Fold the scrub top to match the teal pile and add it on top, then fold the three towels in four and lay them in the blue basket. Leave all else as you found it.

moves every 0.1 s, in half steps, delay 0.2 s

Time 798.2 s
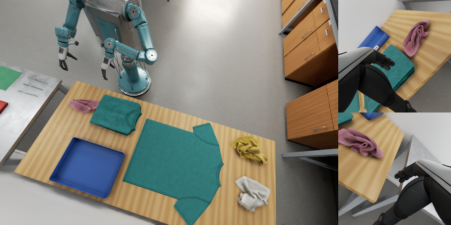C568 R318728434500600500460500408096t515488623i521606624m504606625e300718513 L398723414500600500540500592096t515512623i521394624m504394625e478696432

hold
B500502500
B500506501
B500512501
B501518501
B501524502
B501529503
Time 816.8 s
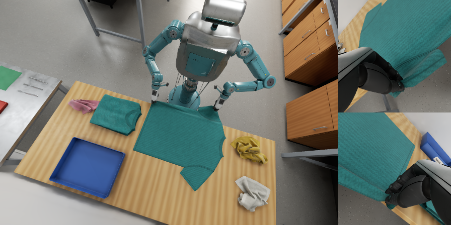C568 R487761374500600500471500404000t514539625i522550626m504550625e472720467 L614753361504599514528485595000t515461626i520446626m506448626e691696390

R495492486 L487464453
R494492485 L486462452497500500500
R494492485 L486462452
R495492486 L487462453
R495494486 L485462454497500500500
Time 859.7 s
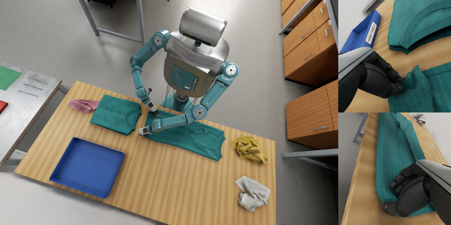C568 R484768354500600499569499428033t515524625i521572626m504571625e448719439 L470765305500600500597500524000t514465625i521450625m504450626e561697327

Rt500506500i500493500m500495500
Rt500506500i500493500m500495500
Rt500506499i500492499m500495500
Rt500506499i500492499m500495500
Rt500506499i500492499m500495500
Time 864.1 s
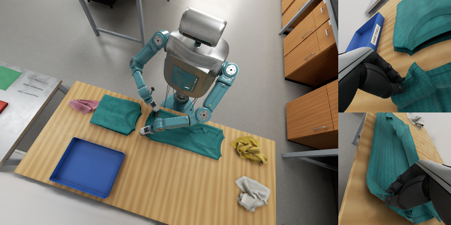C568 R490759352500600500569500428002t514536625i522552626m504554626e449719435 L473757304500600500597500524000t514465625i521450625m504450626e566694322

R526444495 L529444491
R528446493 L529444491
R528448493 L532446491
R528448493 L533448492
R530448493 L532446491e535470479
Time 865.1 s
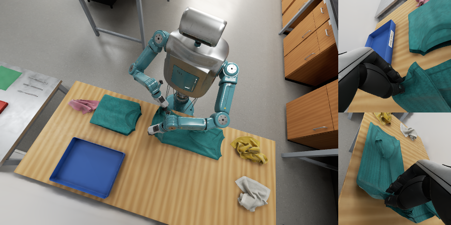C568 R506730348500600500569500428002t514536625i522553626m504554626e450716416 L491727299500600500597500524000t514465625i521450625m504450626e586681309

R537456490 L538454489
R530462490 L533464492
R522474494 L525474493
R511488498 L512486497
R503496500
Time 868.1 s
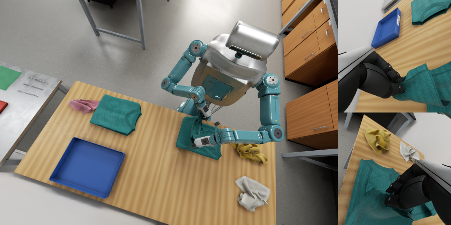C568 R573717328500600500569500428002t514536625i522552626m504554626e513711384 L559715280500600500597500524000t514465625i521450625m504450626e654675289

hold
hold
hold
hold
hold
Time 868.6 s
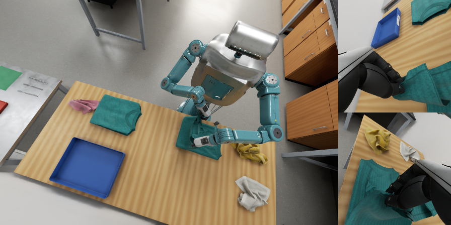C568 R573717328500600500569500428002t514536625i522553626m504554626e513711384 L558715280500600500597500524000t514465625i521450625m504450626e654675289

hold
hold
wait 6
R507510498 L510510497
R516520495 L519520494
R529530491 L530532490
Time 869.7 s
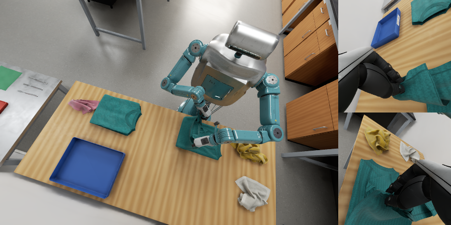C568 R573718328500600500569500428002t514536625i522553626m504554626e513711384 L559715280500600500597500524000t514465625i521450625m504450626e654675289

R536538489 L538542489
R538544489 L541546488
R538542489 L541546488
R537542487 L542546487
R538542489 L542546487
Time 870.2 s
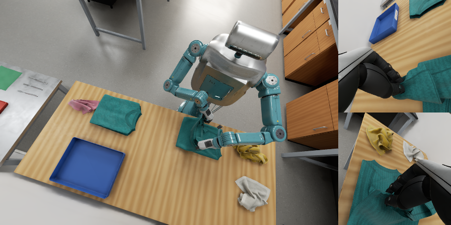C568 R581727326500600500570500428002t514536625i522553626m504554626e518715384 L568725277500600500597500524000t514465625i521450625m504450626e662680290

R538542489 L542544487
R538542489 L542544487
R538542489 L542544487
R541542488 L542544487
R541542488 L542544487
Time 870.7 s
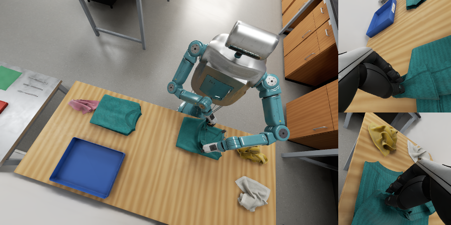C568 R592739322500600500569500428002t514536625i522552626m504554626e526719384 L579737273500600500597500524000t514465625i521450625m504450626e672684292

R541540488 L542544487
R541540488 L544544488
R541542488 L544544488e527502510
R542540487 L542544487
R542540487 L542544487
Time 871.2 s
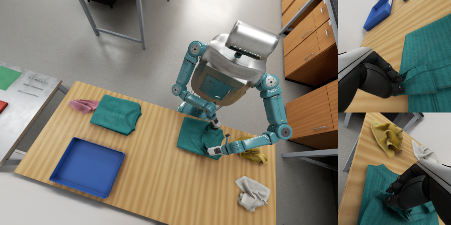C568 R603750319500600500570500428002t514536625i522552626m504554626e534722383 L591749270500600500597500524000t514465625i521450625m504449626e681688296

R542540487e524496485 L545544486
R542538487e512484474 L542542487
R533532489e506482472 L534534488
R523522492e501484478 L525524493
R512510497e501490488 L514512495
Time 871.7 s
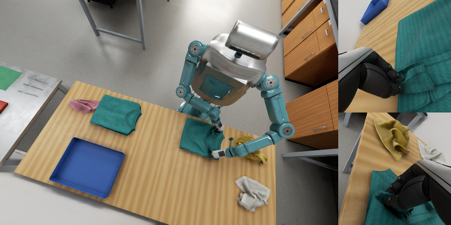C568 R614761315499600500570500428002t514536625i522552626m504554626e542722379 L602761266500600500597500524000t514465625i521450625m504449626e687689299

Re500496497 L506504499
hold
hold
hold
hold
hold
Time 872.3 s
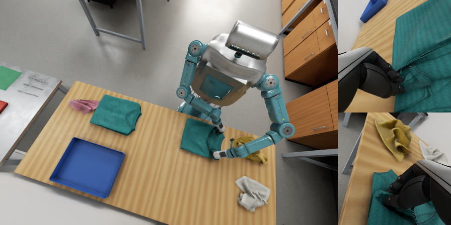C568 R616763315500600500570500428002t514537625i522553626m504554626e542719376 L605763265500600500597500524000t514465625i521450625m504449626e688690300

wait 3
Rt502513495i499494497m501498498 Lt502489496i500505498m500500498
Rt501499498i499508500m500509499 Lt501502499i501487502m500489500
Rt501485499i499519500m500517500 Lt501515500i500478501m500481501
Rt501480500i499519500m500515500 Lt501518500i500476500m500477501
Rt501481500i500516499m500515500 Lt500516500i499480498m500484499
Rt500491500i500509499m500508500 Li500490499
Rm500504500 Li500497499
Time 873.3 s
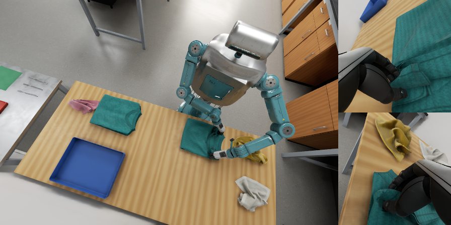C568 R616763315500600500570500428032t515523625i521570626m504570626e542719376 L605763265500600500597500524033t515478625i521430626m504429626e688690300

Ri500502500 Lt500501500i500501500m500499500
Li500501500
hold
R501500498
R503500500e496494492
R503500500e494490488 L503500500
R504500498e494488488 L504500498
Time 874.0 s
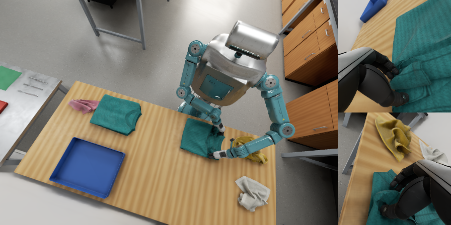C568 R617763315500600500570500428043t515518624i521576625m504576625e542719376 L605763265500600500597500524043t515483625i521424625m504424625e688690300

R506500499e497488488 L505500496
R506498499e498488489 L507500498
R507496498e500488487 L508496499
R510494497e501486486 L508494499
R508490499e498486486 L507488498
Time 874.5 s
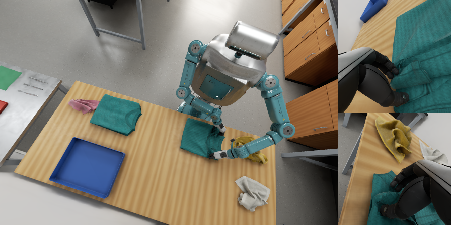C568 R618763314500600500569500428043t515517624i521576625m504576625e541716373 L606763265500600500597500524043t515483625i521424625m504424625e689690300

R506482499e495482484 L504482498
R503472500e492476481 L503474500
R501466498e490476483 L501466498
R500476500e494486488 L501474498
R500490500 L500490500
